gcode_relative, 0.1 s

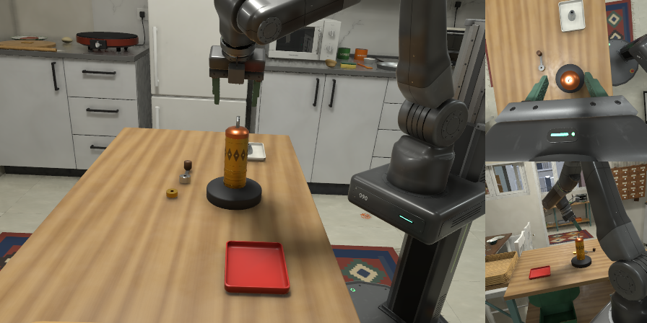R 506 -216 244, -27 -37 -89, -80 59 -1, 72. Camera 991 469 452, -55 -74 -39, -81 58 6

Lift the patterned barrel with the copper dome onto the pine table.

G91 G1 X-0.5 Y1.4 Z-2.9 A-0.2 B0.1 C0.0 S72.4
